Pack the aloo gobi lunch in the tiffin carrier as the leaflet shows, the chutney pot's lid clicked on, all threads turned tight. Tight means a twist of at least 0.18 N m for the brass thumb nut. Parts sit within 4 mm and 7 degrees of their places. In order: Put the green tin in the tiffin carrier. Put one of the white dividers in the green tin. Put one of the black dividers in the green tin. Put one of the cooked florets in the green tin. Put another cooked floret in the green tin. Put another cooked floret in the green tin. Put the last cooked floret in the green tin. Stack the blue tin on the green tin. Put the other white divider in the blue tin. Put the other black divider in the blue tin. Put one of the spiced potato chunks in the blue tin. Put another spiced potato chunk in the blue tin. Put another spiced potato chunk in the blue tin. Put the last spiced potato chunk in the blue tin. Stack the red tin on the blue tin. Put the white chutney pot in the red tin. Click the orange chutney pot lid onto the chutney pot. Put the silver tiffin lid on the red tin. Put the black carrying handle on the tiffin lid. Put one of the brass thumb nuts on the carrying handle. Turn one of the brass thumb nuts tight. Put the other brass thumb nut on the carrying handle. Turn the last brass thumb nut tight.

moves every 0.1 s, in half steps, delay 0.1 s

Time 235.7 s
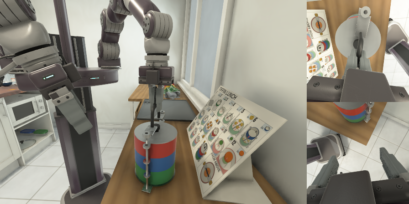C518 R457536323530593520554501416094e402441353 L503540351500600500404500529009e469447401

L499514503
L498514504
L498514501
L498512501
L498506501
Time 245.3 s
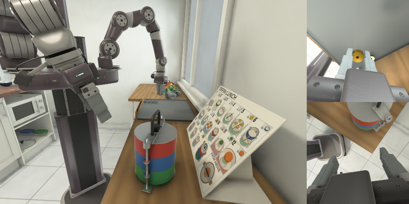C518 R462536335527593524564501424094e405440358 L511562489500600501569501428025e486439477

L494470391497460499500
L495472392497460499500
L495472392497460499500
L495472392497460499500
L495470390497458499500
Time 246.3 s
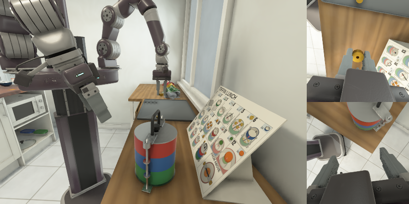C518 R462536335527593524564501424094e405440358 L510547430500600501600500497025e477428441

L495472392497460499500
L496470394497460499500
L494472395497460499500
L496474401497462499500
L496478423498470501500
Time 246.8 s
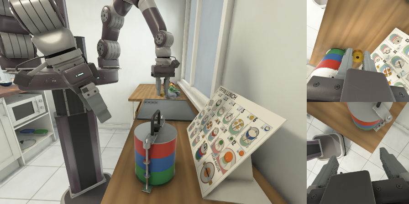C518 R462536335527593524564501424094e405440359 L510540401500600501594500534025e473429427

L495486450498482501500
L498492475
L498496494499496498500
hold
L498498501500500500500
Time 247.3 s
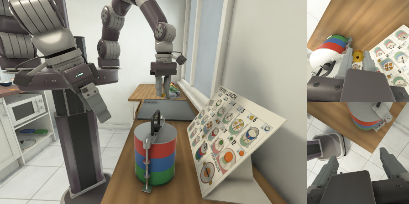C518 R462536335527593524564501424094e405440359 L509537388499600500587500549025e472430422

hold
B501499500
R498498501 B507494500
B518485500
L497498495 B527477500
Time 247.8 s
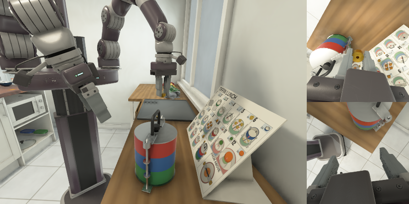C518 R462536335527593524564501424094e405440357 L510537388499600500587501549025e472430420

B529475499
B523480499
B512490500
hold
hold
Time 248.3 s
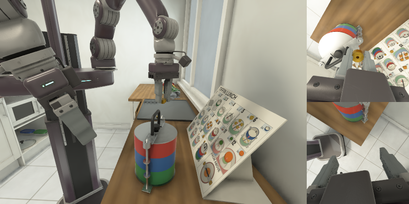C518 R460537315527593525564502423094e404440341 L508537368499600501587500549025e471430404

hold
hold
hold
hold
hold
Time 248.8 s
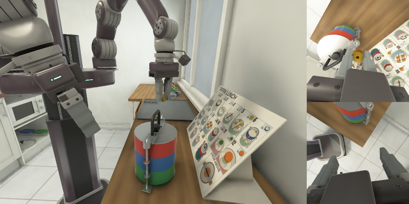C518 R461536318527593524564501423094e404440341 L509537371499600500587501549025e472431405

hold
hold
L498522501
L499546498
L498546497499500498500
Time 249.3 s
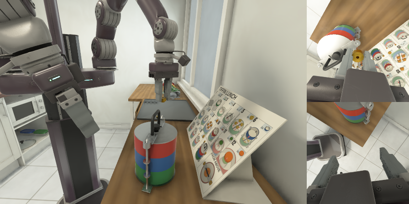C518 R461536319527593524564501423094e404440342 L509538372499600500587501549025e472431404

L497532499
L497516502
L496502505
R497498502
hold
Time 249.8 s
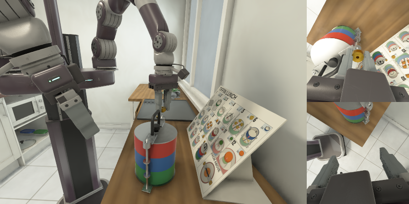C518 R461536318527593524564501423094e404440342 L509547371500600500587500549025e475435402

hold
hold
L497498499
hold
L497498499
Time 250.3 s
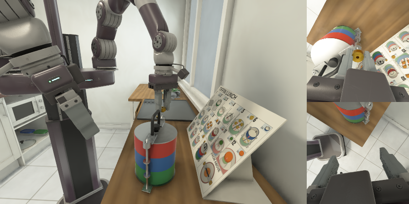C518 R461536318527593524564501423094e404440341 L508547371500600500587500549025e475435402

hold
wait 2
L497508502
L497518502502500499500
L498518501
L498512501
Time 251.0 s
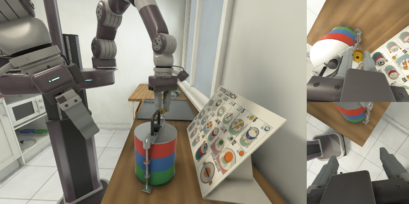C518 R461536318527593524564501423094e404440341 L508549371500600500587500549025e475437401

L498506501
L498506501
L498506501
L498506501
hold
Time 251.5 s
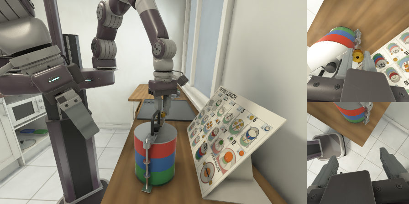C518 R461536318527593524564501423094e404440342 L508552371500600501587500549025e476439399

hold
L498502501500546500500
L498502501500592500500
L498502501500606500500
L497502499500608500500
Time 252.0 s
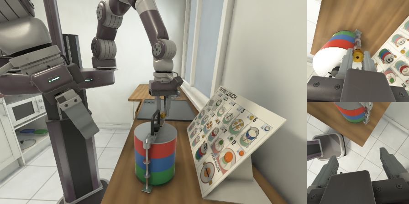C518 R461536318527593524564501423094e404440341 L508552371500600500599500517024e476439399

L497500499500608500500
L497500499500606500500
L498500501500610500500
L498500501500610500500
L497500499500608500500
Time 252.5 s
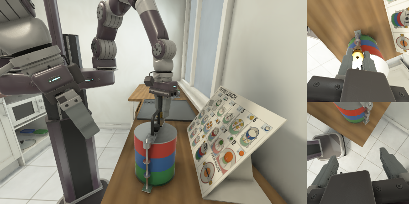C518 R461536318527593524564501423094e404440341 L508552371500600500566500425024e476439400

L497500499500608500500
L497500499500608500500
L497500499500608500500
L497500499500608500500
L497500499500610500500
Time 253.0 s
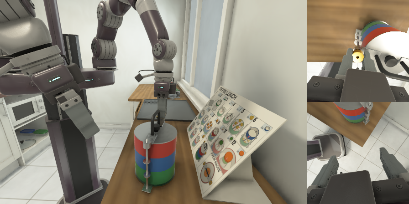C518 R461536318527593524564501423094e404440341 L508552371500600500470500405024e477439400

L497500499500608500500
L497500499500608500500
L497500499500606500500
L497500499500606500500
L497500499500608500500
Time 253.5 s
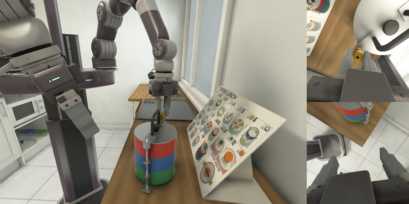C518 R461536318527593524564501423094e404440341 L508552371499600500403499477024e477439399

L498500501500608500500
L498500501500608500500
L498500501500606500500
L497500499500608500500
L497500499500608500500
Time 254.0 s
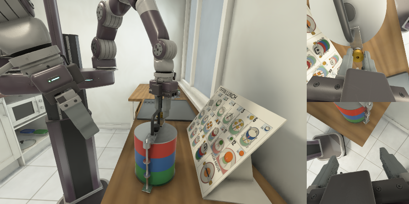C518 R461536318527593524564501423094e404440341 L508552371499600500430499571024e477439399

L497500499500606500500
L497500499500606500500
L498500501500606500500
L498498501500602500500
L498498501500562500500
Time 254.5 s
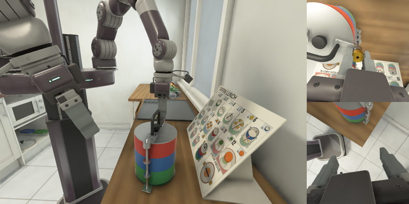C518 R461536318527593524564501423094e404440341 L508552371500600501524499597024e477440399

hold
hold
hold
L497500499500500500510
hold
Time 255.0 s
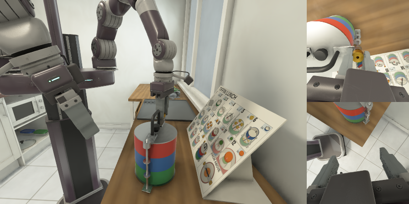C518 R461536318527593524564501423094e404440341 L508552371500600501550499587024e476439399

hold
hold
L497496502499478498500
L497496502499436498500
L497498502500406500500
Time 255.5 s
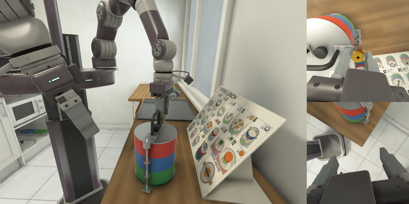C518 R461536318527593524564501423094e404440341 L508552371500600500537499593034e476439399

L498500501500398500500
L498498501500398500500
L498498501500398500500
L498498501500398500500
L498498501500398500500
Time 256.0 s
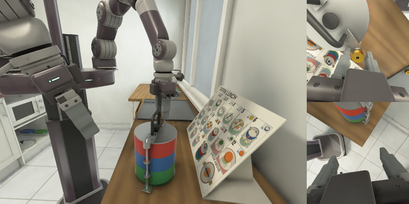C518 R461536318527593524564501423094e404440341 L508552371500600501444499583034e476439399

L498498501500398500500
L497498502500396500500
L497498502500398500500
L498498501500398500500
L498498501500398500500
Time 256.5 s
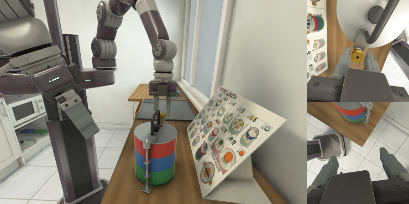C518 R461536318527593524564501423094e404440341 L508552371499600500400499500034e476439400

L497498499500398500500
L497498499500398500500
L498498501500398500500
L498498501500398500500
L498498501500398500500
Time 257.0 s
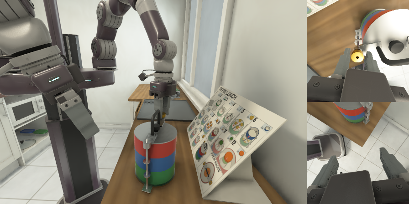C518 R461536318527593524564501423094e404440341 L508552371499600500444500417034e476440400

L497498502499398498500
L497498502499400498500
L498498501500398500500
L498498501500398500500
L498498501500398500500
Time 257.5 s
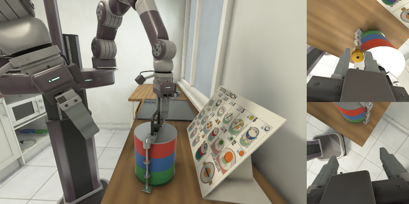C518 R461536318527593524564501423094e404440341 L508552371500600500538500407034e476439400

L498498501500396500500
L498498501499398498500
L498498501499398498500
L497498502500398500500
L497498502500398500500
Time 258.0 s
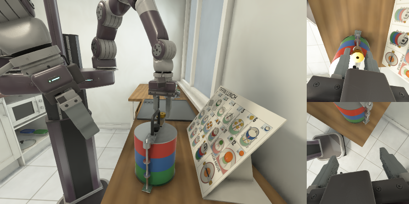C518 R461536318527593524564501423094e404440341 L508552371500600500598500480034e476439400

L498498501500422500500
L498498501500462500500
hold
hold
L497498499499502498466
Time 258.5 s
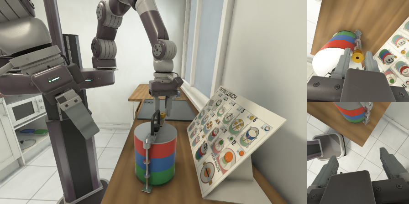C518 R461536318527593524564501423094e404440341 L508552371500600500596500526034e476440400

hold
hold
L497498502500500500500
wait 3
L498498501500544500500
L498498501500588500500
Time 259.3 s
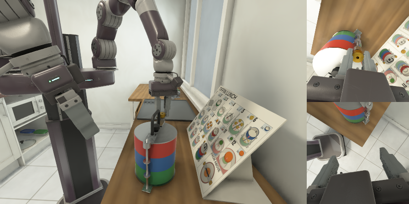C518 R461536318527593524564501423094e404440341 L508552371500600500598500521024e476439400

L498498501500600500500
L497498502500602500500
L497498502500602500500
L497498502500602500500
L497498502500602500500
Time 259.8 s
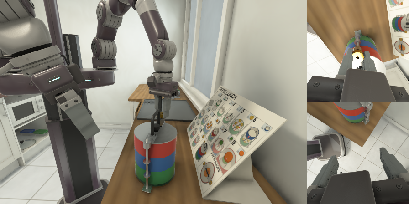C518 R461536318527593524564501423094e404440341 L508552371500600500573500431024e476439400

L497498502500602500500
L497498502500602500500
L497498502500602500500
L497498502500602500500
L497498502500602500500
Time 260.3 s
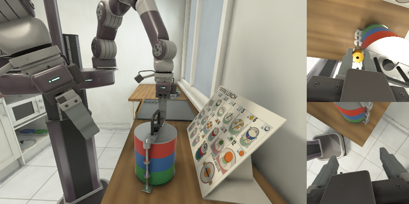C518 R461536318527593524564501423094e404440342 L508552371500600500484500401024e476439400

L497498502500602500500
L497498502500602500500
L497498502500602500500
L497498502500604500500
L497498502500602500500
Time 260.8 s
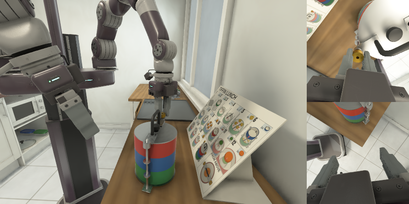C518 R461536318527593524564501423094e404440342 L508553371499600500409499459024e476440400

L497498502500602500500
L497498502500602500500
L497498502500600500500
L497498502500602500500
L497498502500602500500
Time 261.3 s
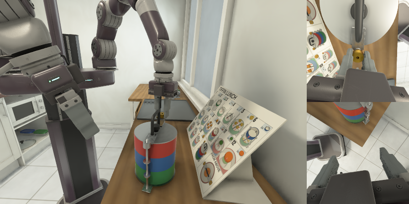C518 R461536318527593524564501423094e404440342 L508553371499600500415499552024e476440400

L497498502500604500500
L497498502500604500500
L497498502500604500500
L497498502500602500500
L497498502500600500500
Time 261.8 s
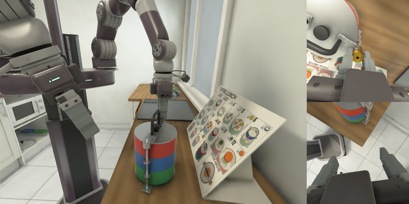C518 R461536318527593524564501423094e404440342 L508553371500600500497500600024e476440400

L497498502500596500500
L498498501500560500500
hold
hold
hold
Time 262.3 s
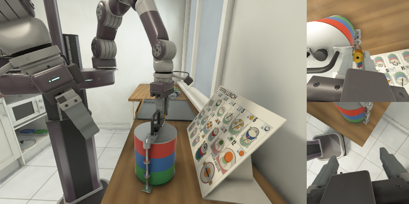C518 R461536318527593524564501423094e404440342 L508553371500600500550500587024e476440400

L498498501500500500510
hold
hold
hold
L497498502500476500500
L497498502500434500500
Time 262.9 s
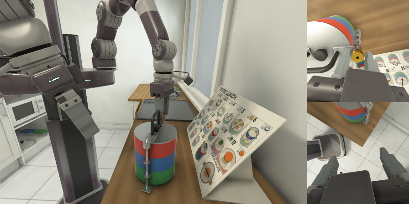C518 R461536318527593524564501423094e404440341 L508553371500600500548500588034e476440400

L498498501500406500500
L498498501500398500500
L498498501500400500500
L497498499500398500500
L497498499500396500500
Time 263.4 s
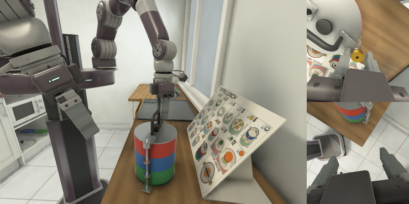C518 R461536318527593524564501423094e404440341 L508553371499600500462499593034e476440400

L497498502502396499500
L497498502502398499500
L498498501500398500500
L498498501500398500500
L498498501500396500500
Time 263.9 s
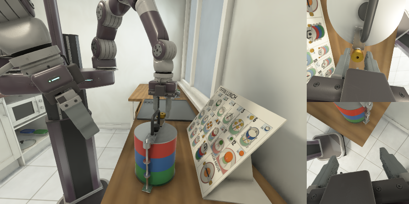C518 R461536318527593524564501423094e404440341 L508553371499600500402499520034e476440400

L497498499500398500500
L498498501500398500500
L497498502500398500500
L497498502499398498500
L497498499499398498500
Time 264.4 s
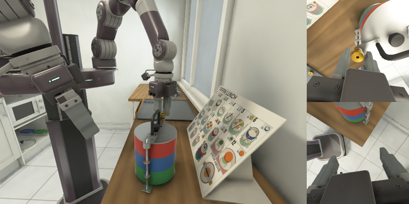C518 R461536318527593524564501423094e404440341 L508553371499600500430500429034e476440400

L497498499500400500500
L498498501500398500500
L498498501500398500500
L498498501500398500500
L498498501499398498500
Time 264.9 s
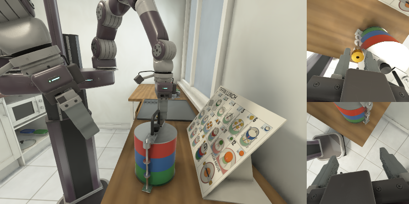C518 R461536318527593524564501423094e404440341 L508553371500600500519500402034e476440400

L498498501499396498500
L498498501500398500500
L498498501500398500500
L498498501499398498500
L497498502499398498500
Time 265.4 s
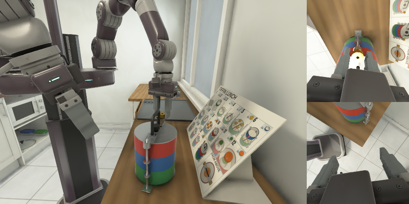C518 R461536318527593524564501423094e404440341 L508553371500600500592500462034e476440400

L497498502500398500500
L498498501500422500500
L498498501500462500500
hold
hold
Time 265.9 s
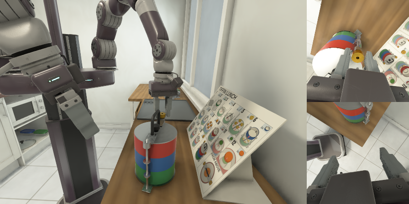C518 R461536318527593524564501423094e404440341 L508553371500600500596500527034e476440400

L498498501499502498466
hold
L497498499500500500500
hold
hold
hold
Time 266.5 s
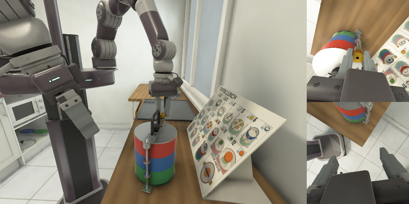C518 R461536318527593524564501423094e404440341 L508553371500600500597500526024e476440400

L498498501500544500500
L498498501500588500500
L497498499500600500500
L496498501500602500500
L496498501500602500500
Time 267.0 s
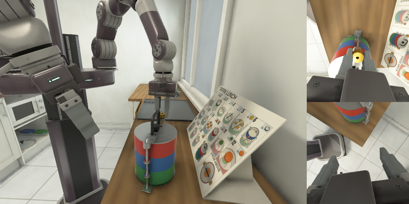C518 R461536318527593524564501423094e404440341 L508553371500600500594500465024e476440400

L496498501500602500500
L496498501500602500500
L496498501500602500500
L496498501500602500500
L496498501500602500500
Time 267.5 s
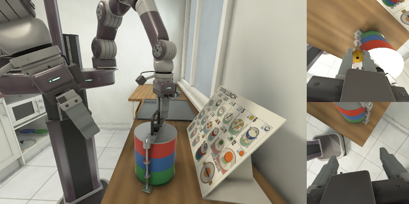C518 R461536318527593524564501423094e404440342 L509553371500600500522500403024e476440400

L496498501500602500500
L496498501500602500500
L496498501500602500500
L497498502500602500500
L497498502500600500500
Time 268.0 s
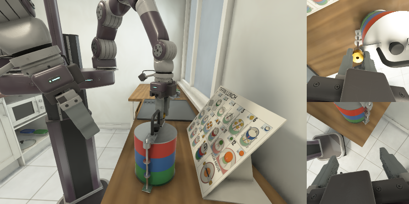C518 R461536318527593524564501423094e404440342 L509553371499600500431499427024e476440400

L497498502500602500500
L497498502500602500500
L497498502500604500500
L497498502500602500500
L497498502500602500500
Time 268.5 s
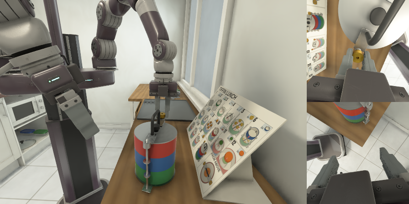C518 R461536318527593524564501423094e404440342 L508553371499600500401499516024e476440400

L497498502500602500500
L497498502500602500500
L497498502500604500500
L497498502500602500500
L497498502500604500500
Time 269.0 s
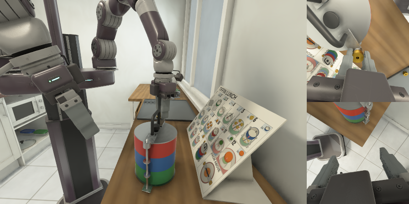C518 R461536318527593524564501423094e404440342 L508553371500600500459499591024e476440400

L497498502500600500500
L498498501500602500500
L498498501500594500500
L498498501500558500500
L498498501500520500500
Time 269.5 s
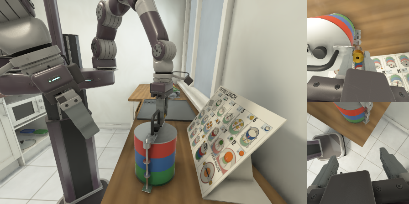C518 R461536318527593524564501423094e404440342 L508553371500600500547500589024e476440400

hold
hold
L498498501500500500510
hold
hold
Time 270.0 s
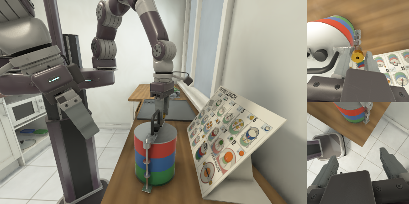C518 R461536318527593524564501423094e404440341 L508553371500600500550500587034e476440400

hold
L497498502500476500500
L497498502500434500500
L498498501500406500500
L498498501500400500500
L498498501500398500500
